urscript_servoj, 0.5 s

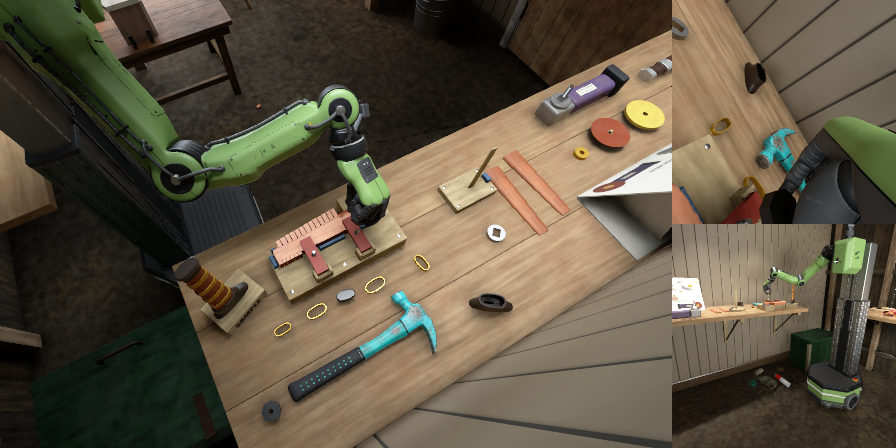R joints 19 42 88 -101 49, 456 -538 970, -28 -12 -95, 39 -92 0, 17, tips 15 25 124, 15 69 125, 6 45 63, -10 43 56. Torso joints 783. Base. Camera 285 -827 1623, 16 40 -90, 92 -39 -1
servoj([0.3278, 0.7344, 1.5370, -1.7704, 0.8509])
rq_move(209)
set_thumb([0.015, 0.025, 0.124])
set_index([0.015, 0.069, 0.125])
set_middle([0.006, 0.045, 0.063])
set_ring([-0.010, 0.043, 0.056])
set_torso([0.783])
set_base([0.000, 0.000, 0.0000])

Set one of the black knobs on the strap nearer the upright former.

servoj([0.2796, 0.7341, 1.5092, -1.6906, 0.8754])
rq_move(249)
set_thumb([0.017, 0.046, 0.118])
set_index([0.018, 0.048, 0.119])
set_ring([-0.010, 0.043, 0.055])
